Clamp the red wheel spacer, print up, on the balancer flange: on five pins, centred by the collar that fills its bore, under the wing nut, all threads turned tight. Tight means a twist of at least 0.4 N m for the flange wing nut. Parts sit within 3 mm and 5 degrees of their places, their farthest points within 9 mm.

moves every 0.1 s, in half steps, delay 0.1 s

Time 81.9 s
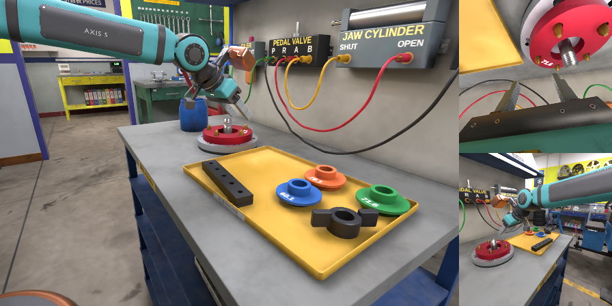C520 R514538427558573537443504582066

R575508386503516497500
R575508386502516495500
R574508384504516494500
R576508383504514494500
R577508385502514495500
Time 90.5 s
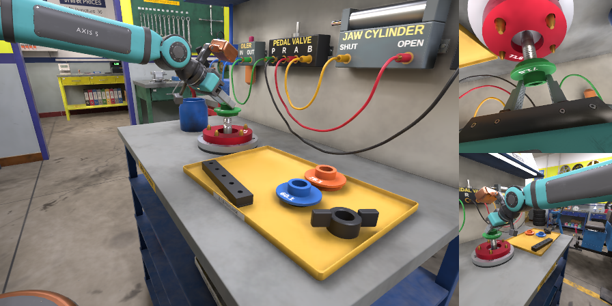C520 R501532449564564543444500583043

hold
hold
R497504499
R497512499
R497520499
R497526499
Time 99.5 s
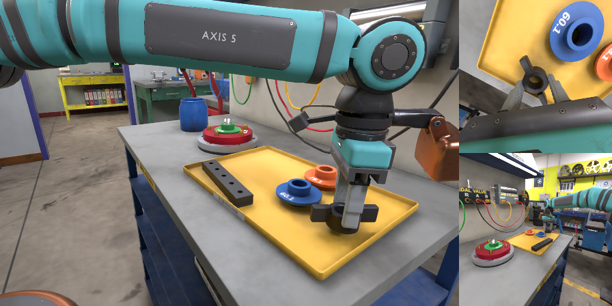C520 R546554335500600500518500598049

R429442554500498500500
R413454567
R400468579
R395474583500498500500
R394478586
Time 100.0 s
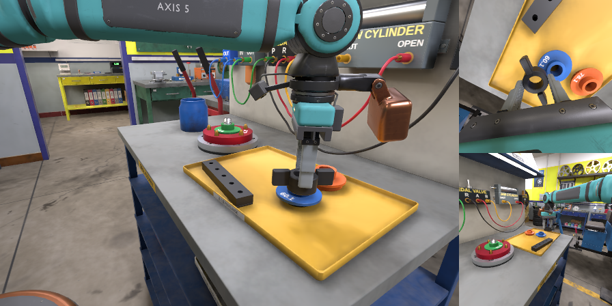C520 R528545349500600500517500599049

R394478586
R398478590500498500500
R404476595
R414476603
R424478610503498501500
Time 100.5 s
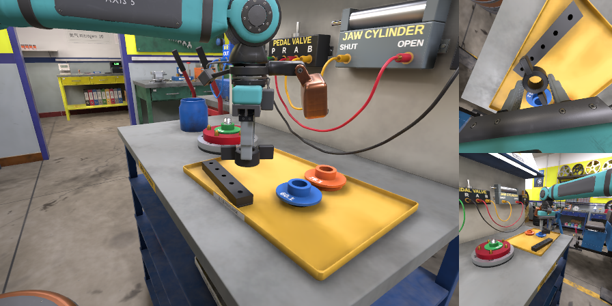C520 R506541369500600499515501599049

R436478619
R448476622503496501500
R461476628
R475476631
R489478634500498500500
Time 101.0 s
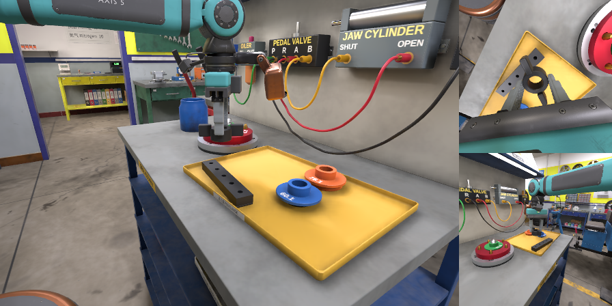C520 R495536399500600500513500599049

R501478636
R509478634
R513478635503498501500
R514480632
R516482630502498499500
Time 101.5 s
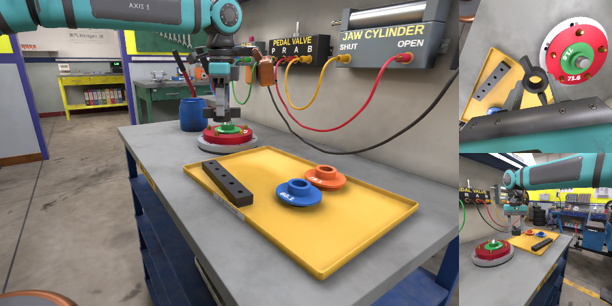C520 R497532426500600500512500599049

R514490621500498500500
R514498609
R511510580
R505518550
R502514521
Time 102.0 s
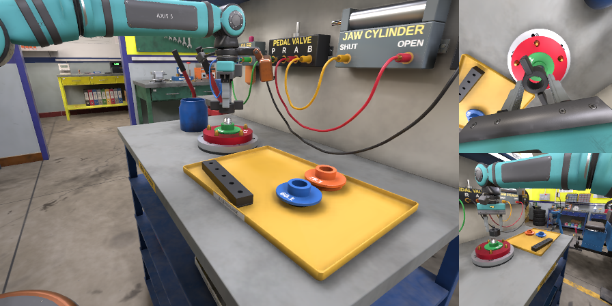C520 R500533447500600499511501599049

hold
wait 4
R499498496
R500498494
hold
hold
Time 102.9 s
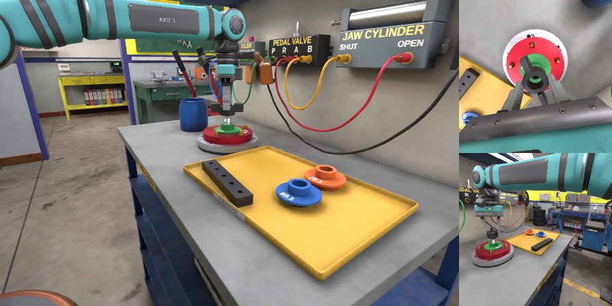C520 R500534448500600500511500599049

R499496498
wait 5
R497504497
R497512497
R497518499
R499518498
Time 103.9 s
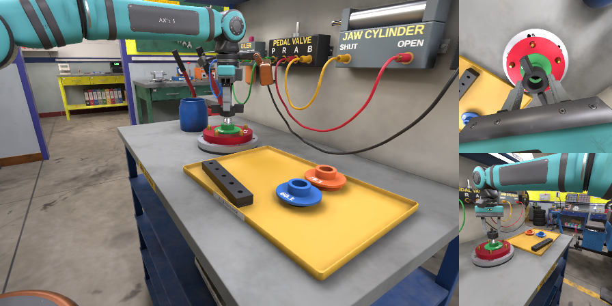C520 R500536448500600500511500599049

R499516498
R499512496502502499500
R499506498502518499500
R499504498502540499500
R499504496500570500500
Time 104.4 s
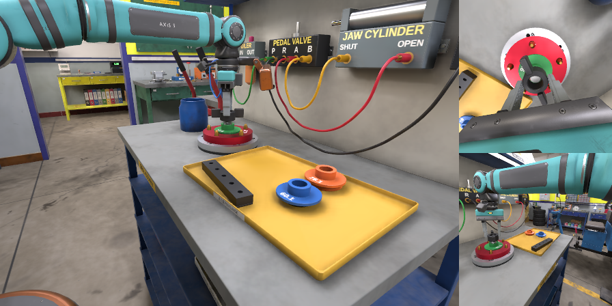C520 R500539448500600500517500599049

R499504496500594500500
R497504497500610500500
R497504497500614500500
R497504497500614500500
R497504497500612500500
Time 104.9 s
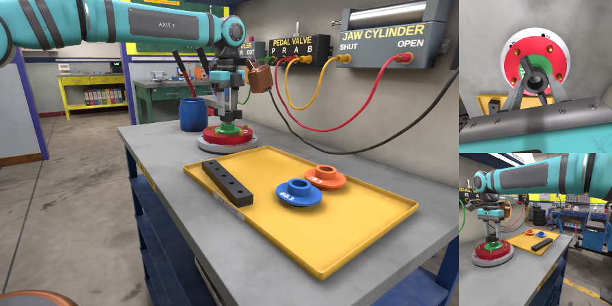C520 R500539448500600500579500562049

R497504497500596500500
R497504497500574500500
R497504497500544500500
hold
hold
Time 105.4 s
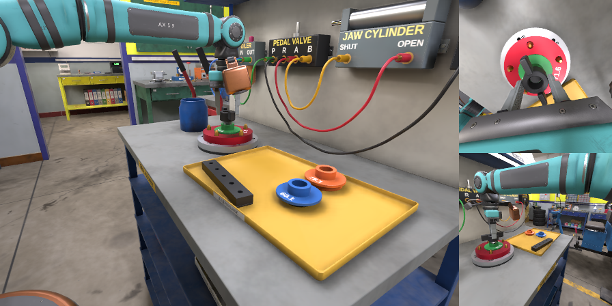C520 R500539448500600500600500508049

R497504497500502500500
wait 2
R499500496
R499496496500500500540
R497496497500500500540
R497496497500500500540
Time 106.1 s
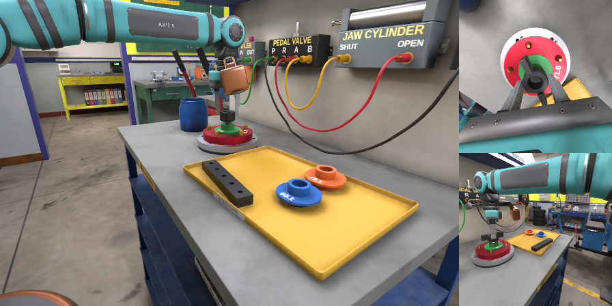C520 R500539448500600500600500507074

R499496498500500500536
hold
R499498498
R497498493500498500500
R488498470500488500500
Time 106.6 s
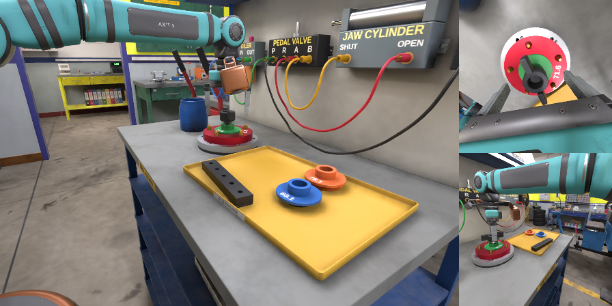C520 R500539448500600500600500507110

R474498441500474500500
R454498417500456500500
R434496410500444500500
R423498426500436500500
R420500452500434500500
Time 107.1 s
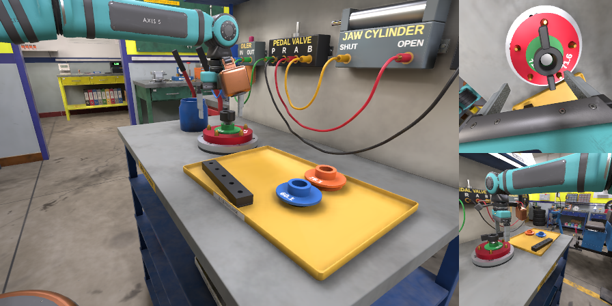C520 R489539432500600500592500539110

R430500487500432500500
R445500520500432500500
R476502546500432500500
R508502563500434500500
R550502564500434500500
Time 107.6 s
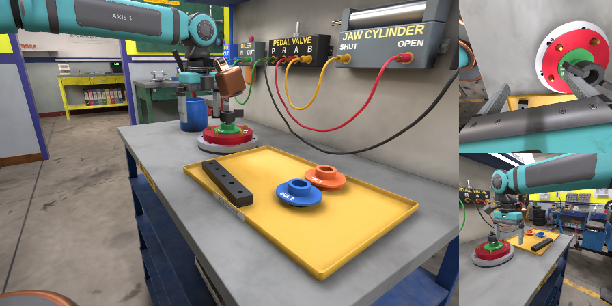C520 R480540436500600500561500579110

R580500554500434500500
R606500528502432499500
R618502500502432499500
R618502466502432499500
R605500438500434500500
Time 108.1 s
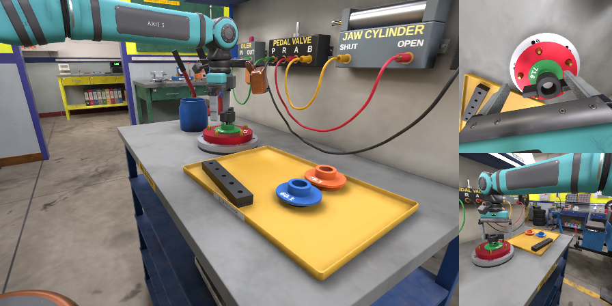C520 R500540443500600500518500598110

R576500420500434500500
R544498411502434499500
R505498421501434497500
R475498439501434497500
R451500474499432498500
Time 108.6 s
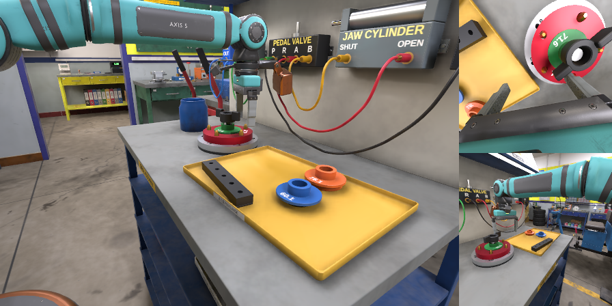C520 R511541426500600500463500593110

R441502509500432500500
R445502550500432500500
R457502582500434500500
R486500605500434500500
R514500615500434500500
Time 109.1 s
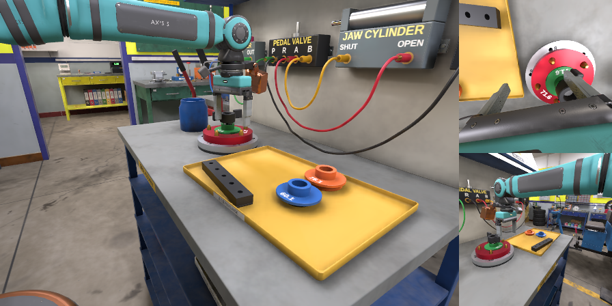C520 R501541434500600500425500566110

R549502610501432502500
R573502596501434502500
R591502565501434502500
R596502535500434500500
R583500497502434499500
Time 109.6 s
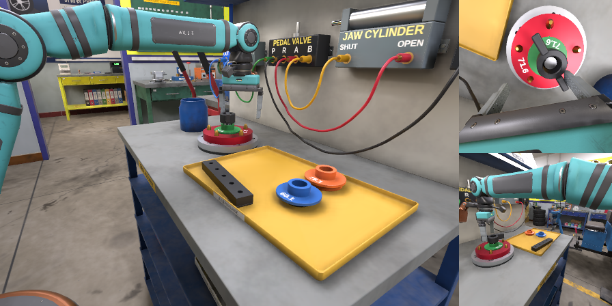C520 R514542455499600499402499520110

R563500470502434499500
R527498448500434500500
R492498443500434500500
R452498450500432500500
R421498469500432500500
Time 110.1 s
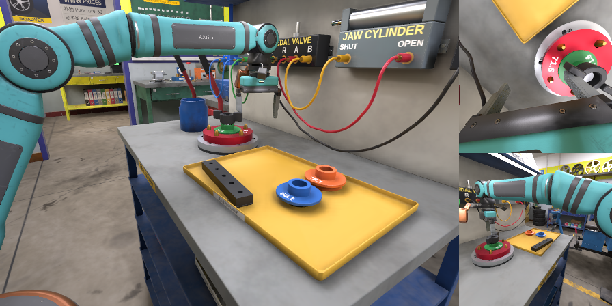C520 R523543448500600500405500469110

R399500500500432500500
R391500529500436500500
R407500546500444500500
R429500548498456501500
R460498523500472500500
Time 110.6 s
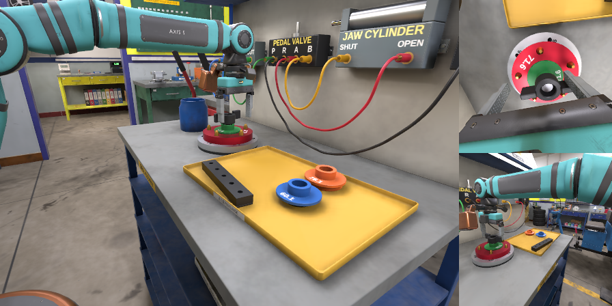C520 R502543451500600500430500428110

R480498493
R495496467
R502496462501502502460
R504496473500502500460
R500498485500500500460
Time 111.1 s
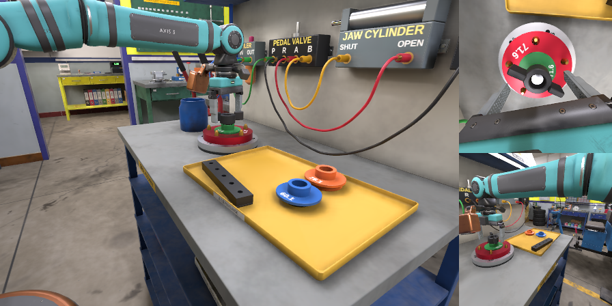C520 R499543449500600500437500423100

R498498494500500500460
R499498496500500500460
R499498498500500500460
R499498496500500500460
R499498496500500500490
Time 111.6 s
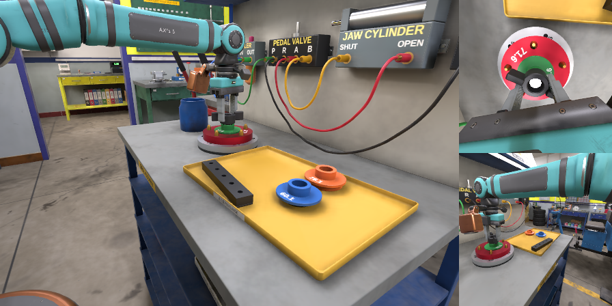C520 R500543448500600500437500423049

R499498496500500500490
R499498496500500500490
hold
hold
hold
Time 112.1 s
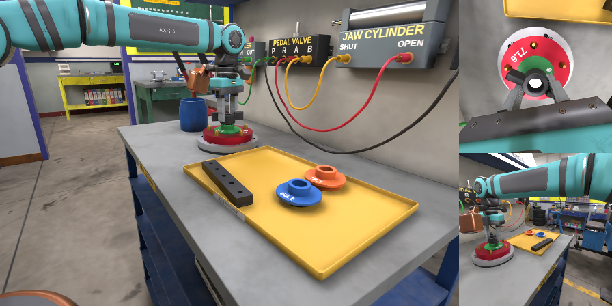C520 R500543448500600500437500423049

hold
hold
hold
hold
hold
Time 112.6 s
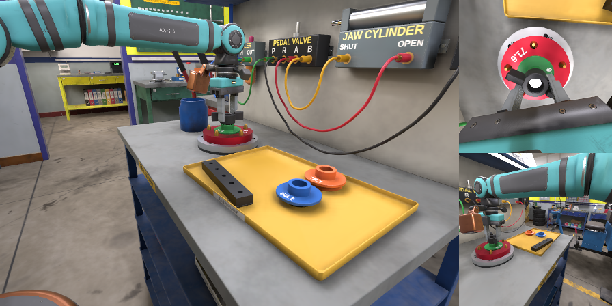C520 R500543448500600500437500423049

hold
R499506496500522500500
R499512496500546500500
R499518496500580500500
R499520496500604500500
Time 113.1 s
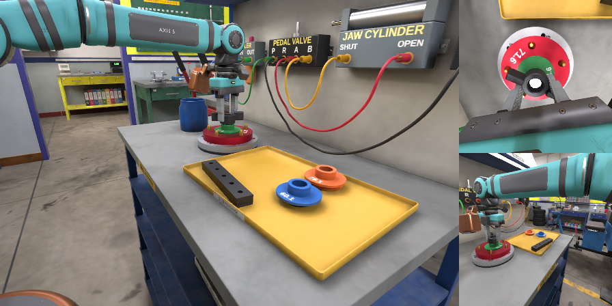C520 R500543448500600500425500434049

R499522496500620500500
R499522496501626502500
R499522496501626502500
R499520496499626503500
R499520496498626501500
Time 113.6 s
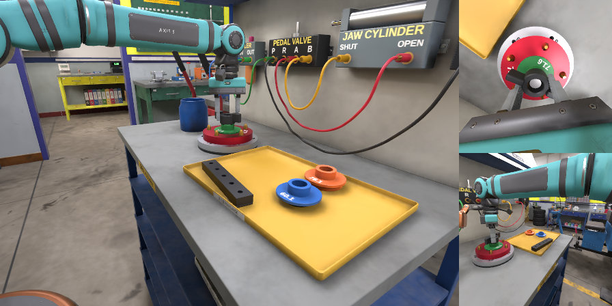C520 R500544448500600501402500518049

R499520496498622501500
R499520496498598501500
R499520496498570501500
R499520496498550501500
R497520497498542501500
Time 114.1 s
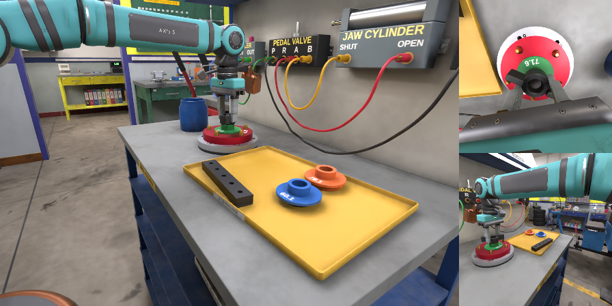C520 R500544448500600501441500580049

R497520497499540503500
R497520497499540503500
R499520496499540503500
R499520496498540501500
R499520496498542501500
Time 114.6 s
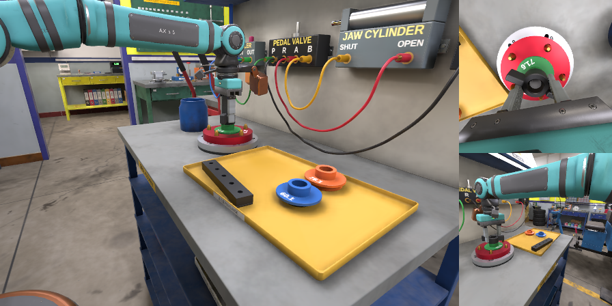C520 R500544448500600501467499595049

R499520496498542501500
R497520497500540500500
R497520497501540502500
R497520497499540503500
R499520496499542503500
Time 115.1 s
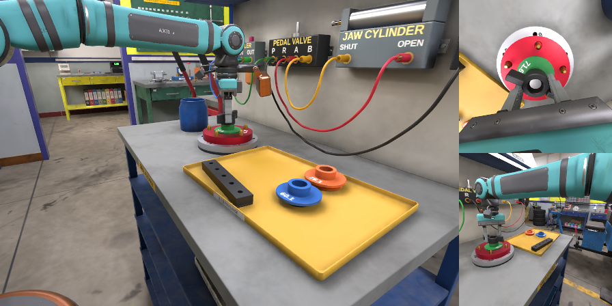C520 R500544448501600501497499600049

R499520496499540503500
R499520496498540501500
R499520496499540503500
R499520496499542503500
R499520496499542503500
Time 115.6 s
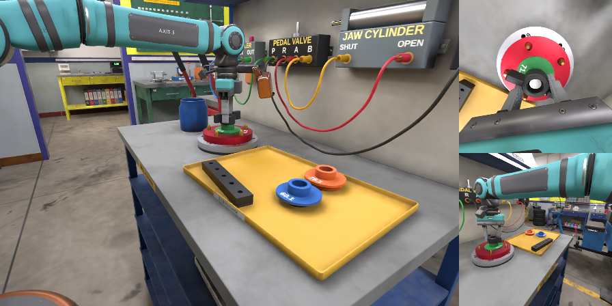C520 R500544448500600501528499596049

R499518496500540500500
R499494498502492499500
hold
hold
hold
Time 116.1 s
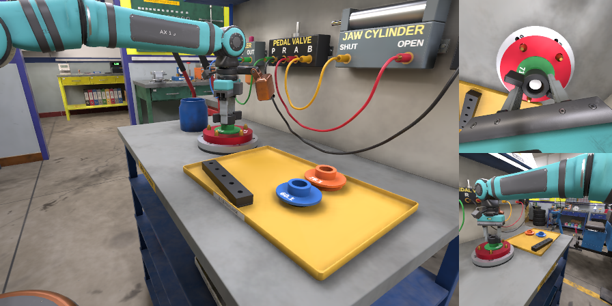C520 R500545448500600500535500594049

hold
R497500497502498499500
R497508497502500499500
R497512499502506499500
R496516500502512499500
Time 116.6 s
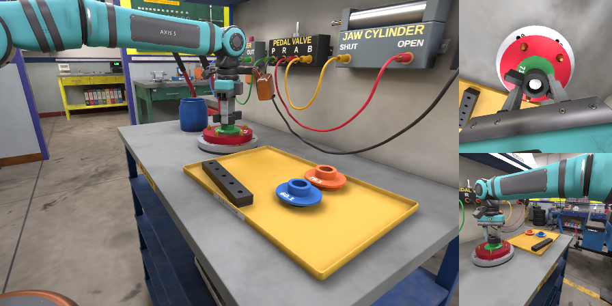C520 R500545448500600501535500594049

R496516500500516500500
R497516499500514500500
hold
R497514499501506502500
hold
hold
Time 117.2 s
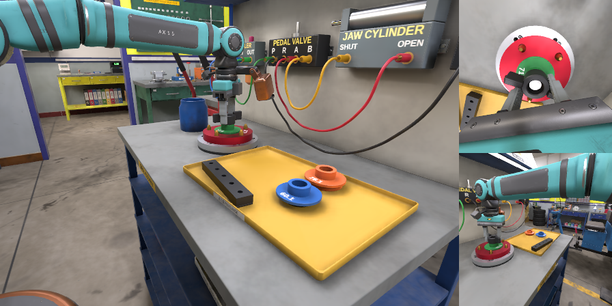C520 R500545448501600500541499591049

R497504499
R497496499501504502536
R497492499
hold
hold
hold
